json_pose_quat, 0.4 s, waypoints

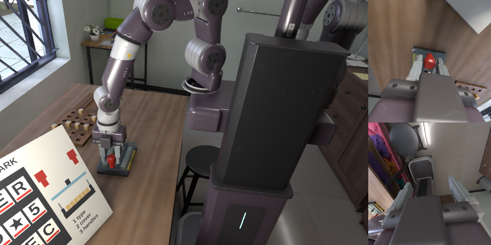R 306 -167 280, 0 0 -100, 0 -100 0, 94. L -112 456 79, 0 0 -100, -3 100 0, 37. Base. Camera -739 223 661, 84 1 -54, 8 -99 10
{"right": {"position": [0.306, -0.167, 0.280], "rotation": [0.000, 1.000, 0.000, 0.000], "gripper": 0.094}, "left": {"position": [-0.112, 0.456, 0.079], "rotation": [0.002, -0.017, 1.000, 0.000], "gripper": 0.037}, "base": [0.000, 0.000, 0.000]}

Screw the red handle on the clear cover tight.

{"left": {"position": [-0.112, 0.456, 0.080], "rotation": [0.002, -0.453, 0.891, -0.001]}}
